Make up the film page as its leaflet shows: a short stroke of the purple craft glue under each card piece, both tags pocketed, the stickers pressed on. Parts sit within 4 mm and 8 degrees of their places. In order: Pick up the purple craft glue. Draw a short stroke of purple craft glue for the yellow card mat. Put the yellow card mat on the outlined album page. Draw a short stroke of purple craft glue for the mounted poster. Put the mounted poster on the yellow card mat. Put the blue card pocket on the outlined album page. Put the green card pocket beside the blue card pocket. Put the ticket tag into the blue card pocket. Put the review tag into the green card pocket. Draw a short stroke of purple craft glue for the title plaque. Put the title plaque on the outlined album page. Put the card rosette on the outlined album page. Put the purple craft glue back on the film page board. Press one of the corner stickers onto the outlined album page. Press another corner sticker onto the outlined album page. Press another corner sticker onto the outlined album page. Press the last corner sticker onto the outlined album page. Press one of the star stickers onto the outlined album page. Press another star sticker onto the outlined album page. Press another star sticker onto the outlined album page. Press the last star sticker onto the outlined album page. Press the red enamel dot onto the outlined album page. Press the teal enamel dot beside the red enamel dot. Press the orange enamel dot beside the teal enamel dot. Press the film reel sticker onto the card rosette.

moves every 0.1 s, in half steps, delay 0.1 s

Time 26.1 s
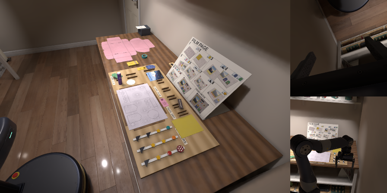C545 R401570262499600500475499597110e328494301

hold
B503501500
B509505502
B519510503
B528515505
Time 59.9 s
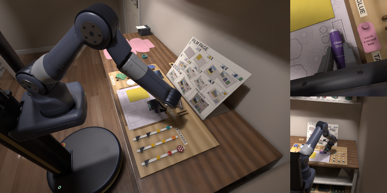C545 R519642374479582554594500535023e472532351

R481448484467500487500
R467458471439500478500
R462470467430500474500
R463484465430498474500
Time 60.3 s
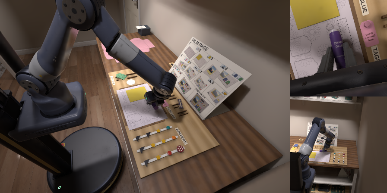C545 R514632370489596527594501535023e458515360

R463492465434498476500
R465492466432500475500
R466492469433500473500
R466494469435498474500
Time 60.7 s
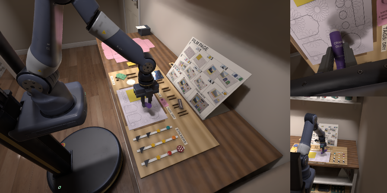C545 R506630362507597477594502534023e448508370

R466494469434498476500
R467496467434500476500
R476508476448500478500
R485522484466500484500
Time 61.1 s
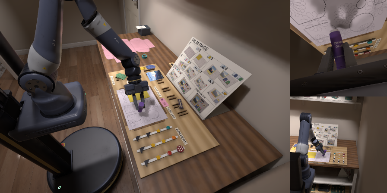C545 R499630355523573435594501534023e451513382

R491524491482500492500
R492518494
R482508492
R472502489
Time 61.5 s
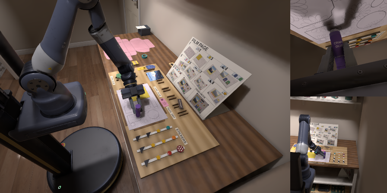C545 R497634354527563427594500534023e455517386

R468502487
R467502487501500503500
R468502487
R472502489
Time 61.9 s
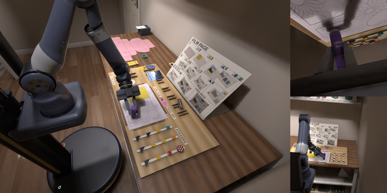C545 R491634351527563427594500535023e453515385

R482502492
hold
hold
hold
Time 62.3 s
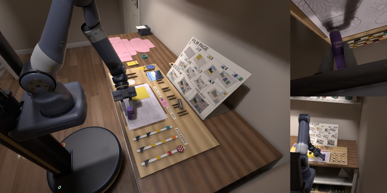C545 R488634350527563427594500535023e452515385

R494488508
R489476524
R479478554
R472494575
R476508561
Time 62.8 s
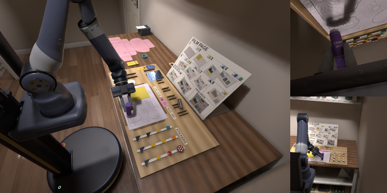C545 R485630359527563427594500535023e446513391

R487518533
R499518513
R506514505
R517506506
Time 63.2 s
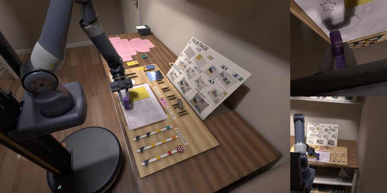C545 R483634366526563427594500534023e448516396

R524502509
R529502509
R529502509
R529502509
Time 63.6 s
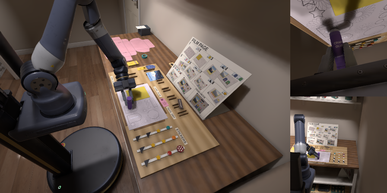C545 R488634368526563427594501534023e449517396

R527502508
R515502505
hold
hold
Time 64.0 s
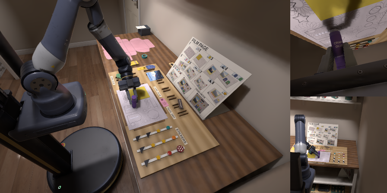C545 R492634370526563427594501534023e451518396

R499488511
R498474528
R494478561
R490490592
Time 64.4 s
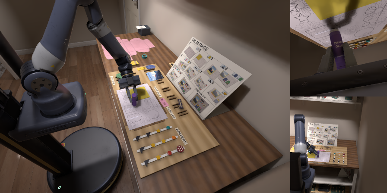C545 R492630377526564428594500534023e447516398

R489500599
R492504584
R493512548
R498518514
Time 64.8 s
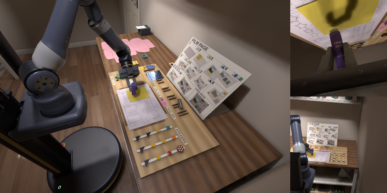C545 R490631394526564427594501534023e444521408

R507516503
R518508504
R523502507
R527502508
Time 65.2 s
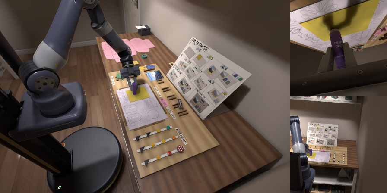C545 R493633396526563427594501534023e447523409

R529502509
R530502507
R530502507
R527502508
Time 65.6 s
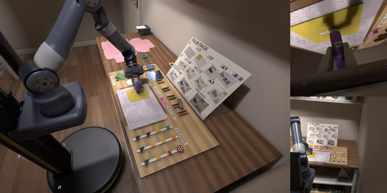C545 R499633398526563427594501534023e449526409

R518502504
hold
hold
hold
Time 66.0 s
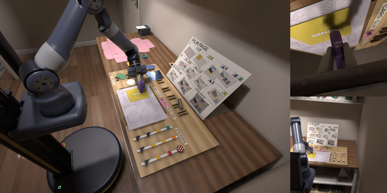C545 R502633399526564427594501534023e450527410

R505484489514500504500
R512468479531500510500
R521474465549500518500
R525494456563500525500
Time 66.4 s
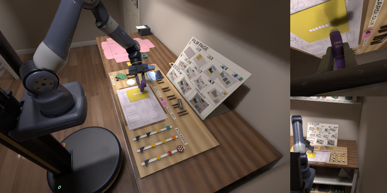C545 R504629395520579442594501534023e448518398

R528504454569500528500
R529504456570500526500
R528504458568500525500
R527504455568500525500
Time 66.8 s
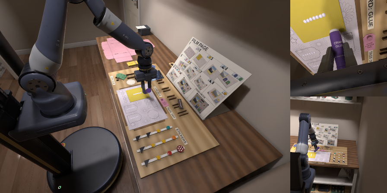C545 R510631386502599490594502535023e452512377

R529506456568500525500
R528508460568500525500
R529516463566500524500
R525526465559500521500
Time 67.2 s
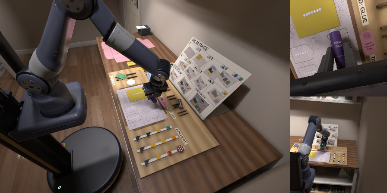C545 R517634376483588545594501535023e464522358

R515538478536500512500
R503542493515500505500
R497534501
R496522500
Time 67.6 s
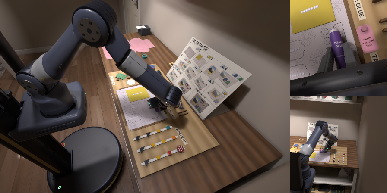C545 R519641374479581555593500535023e473532351

R498508499
hold
R497500501
hold
R497500501500500500513
hold
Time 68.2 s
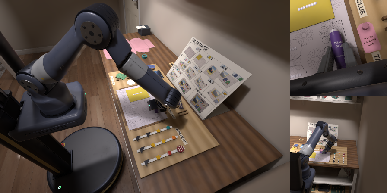C545 R519642374480581554594500535023e473533351

hold
hold
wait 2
R499496497500500500540
R500490496500500500540
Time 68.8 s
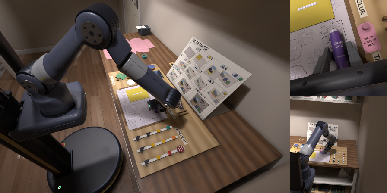C545 R519642374479581554594500535036e473533351

R500472496500500500540
R499452502498500499540
R501440522496500498540
R501442549493500497540
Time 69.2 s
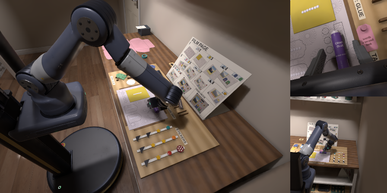C545 R519633375480582553594500535074e469528353

R504464581486500496536
R506490605481500493500
R508502616480500491500
R507502618480500491500
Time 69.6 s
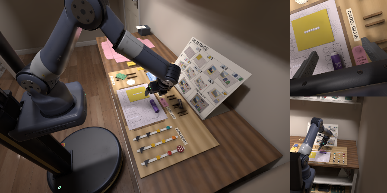C545 R520629393483588544594501535106e465523367

R507500613482500492500
R507502613482500492500
R508502616481500493500
R508502614481500493500
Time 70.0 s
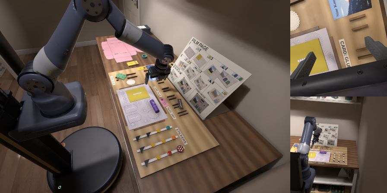C545 R522630419488595530594501535110e464525384

R507502612482500492500
R506502606482500492500
R505500584486500493500
R502500558492500494500
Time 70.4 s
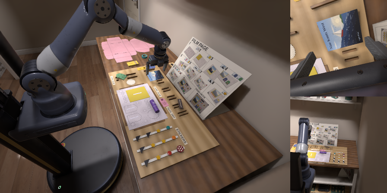C545 R524631443493599515594501535110e463533399

R501498527497500496500
hold
hold
R499498497500500500500
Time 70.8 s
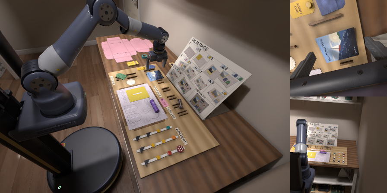C545 R525631448495599512594501535110e463534402

hold
R499502497
R499518488
R498536481
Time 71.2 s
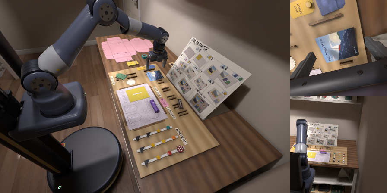C545 R525632448495599512594501535110e464535402

R498544481
R497544483
R496536489
R497524496
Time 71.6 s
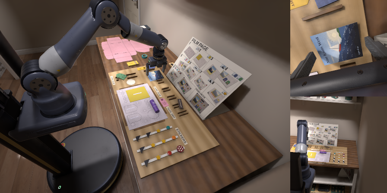C545 R524642444495599512594501535110e466538402

R497512501
hold
hold
hold
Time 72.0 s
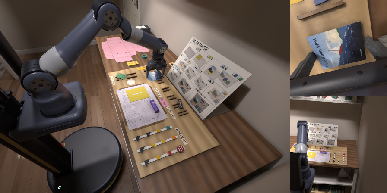C545 R524644445495599512594501535110e466539402

hold
R499498497
R500496496
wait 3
R498500499500500500491
hold
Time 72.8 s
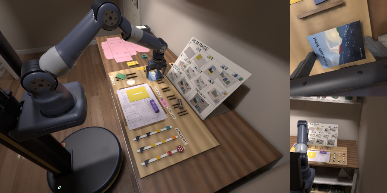C545 R524644444495599512594501535110e466539402

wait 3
R499498497500500500496
hold
hold
R497470496501496498500
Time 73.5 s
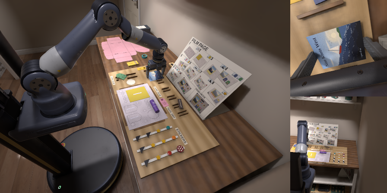C545 R524644444494599512594501535104e466539402

R494446493501488498500
R485446475501458494500
R475466460500428491500
R471482453501412489500
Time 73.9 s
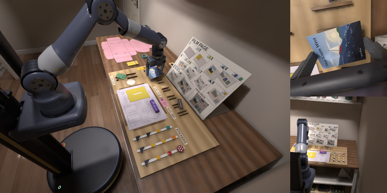C545 R521634440496599511579496562104e462530398

R471494453500410491500
R472498452500410491500
R469496453498410490500
R469496453498410490500
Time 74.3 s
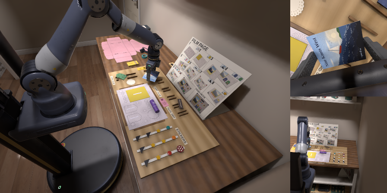C545 R515634430496600509522492597104e458523394

R469498453500410491500
R470498451499410493500
R469498453499408493500
R469498453498410495500
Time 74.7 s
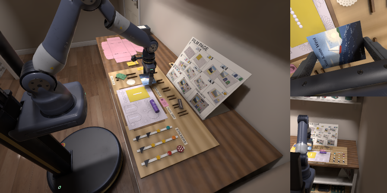C545 R509633420497600506455493589104e454518389

R469498453496410494500
R471498453496408494500
R469498453497408496500
R469498453497410496500
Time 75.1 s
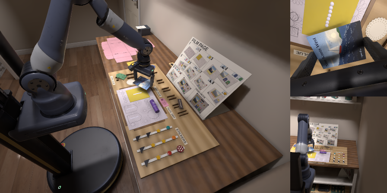C545 R502633410498600503408497540104e450513385

R471498453497410496500
R471504453497410496500
R472514456496416498500
R480530471498446499500
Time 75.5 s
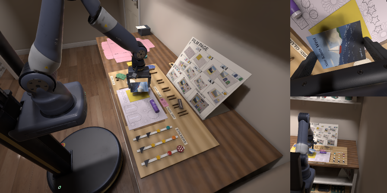C545 R496635400499600500403499475104e447510381

R493538488498478499500
R497528496498492499500
R498508499500498500500
hold
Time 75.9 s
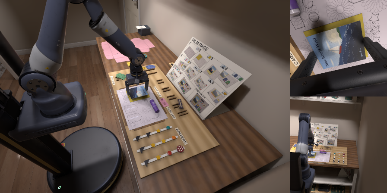C545 R495641399499600499406499465104e450512382

hold
R500508500
R500516500
R498516499
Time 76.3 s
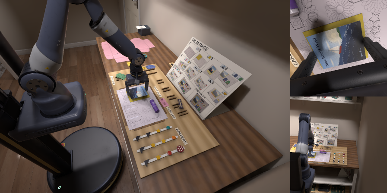C545 R495642399499600500406499465104e452513382

R499510497
R499506497
hold
hold
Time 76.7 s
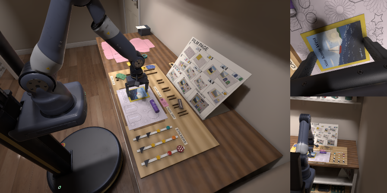C545 R495644399499600500406499465104e452514383

hold
R500500500500500500510
hold
hold
hold
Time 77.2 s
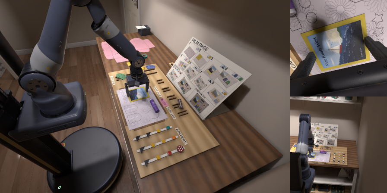C545 R495644399499600500406499465110e452514383

R498498499
R498490499
R498484499
R498486499
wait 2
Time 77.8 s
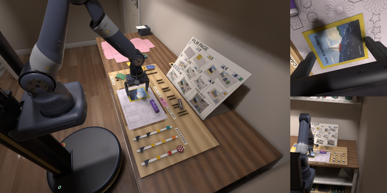C545 R495642399499600500406499465110e451513382

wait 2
R499500497500500500471
R499502497
R499506497
R499508497
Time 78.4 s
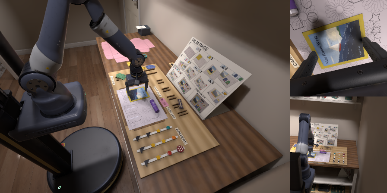C545 R495642399499600500406499465091e451513382

R501508498
R500508500
hold
R498502499
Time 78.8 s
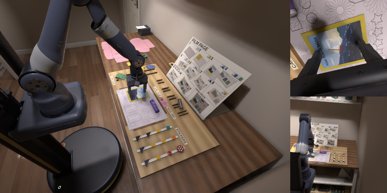C545 R495644399499600500406499465081e452514383

R498494499
R498484499
R498484499
hold
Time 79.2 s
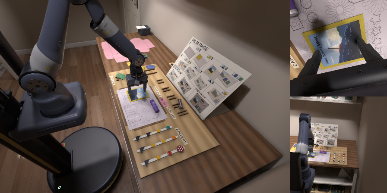C545 R495641399499600500406499465081e451513382

hold
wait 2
R501476503500506500495
R505456513500516500500
R512460536500544500500
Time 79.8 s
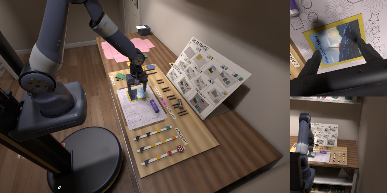C545 R495638399499600500405499468076e448511382

R518478557500570500500
R521490567500580500500
R522494570500584500500
R523498568500584500500
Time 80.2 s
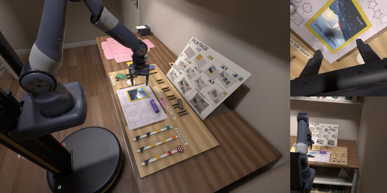C545 R499634412499600499402499519076e449513388

R523498568500584500500
R522498570500584500500
R522498570500584500500
R521498567500584500500
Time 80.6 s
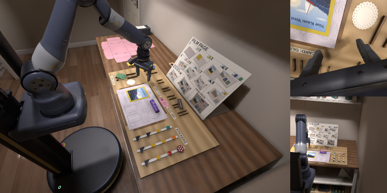C545 R505633427498600499432500574076e452519396

R521496567500584500500
R522496570500584500500
R522498570500584500500
R523498568500584500500
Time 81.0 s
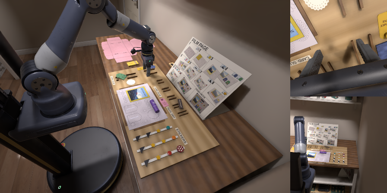C545 R510633443497600498489501599076e455527404

R521496567498584499500
R521496567498584499500
R521498567499582497500
R523498568499584497500
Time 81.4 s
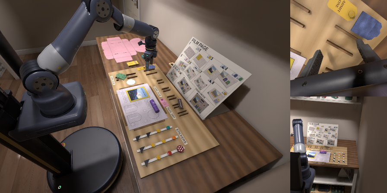C545 R515632458497600498550503586076e458538412

R521496567500582500500
R518496555500568500500
R514498542498554499500
R506498520501530498500
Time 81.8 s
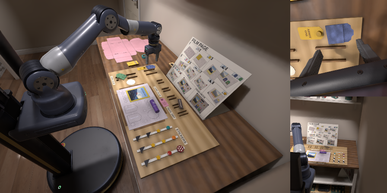C545 R520632471496600498588504547076e461551419

R502498505
hold
hold
R498520495
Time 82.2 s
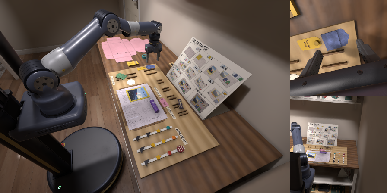C545 R520632473497600499592503539076e461552419

R495540491
R493548490
R495540491501498498500
R496534494
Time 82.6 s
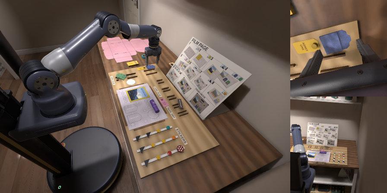C545 R520641472497600499592503540076e462553420

R497524496
R499512497
hold
hold
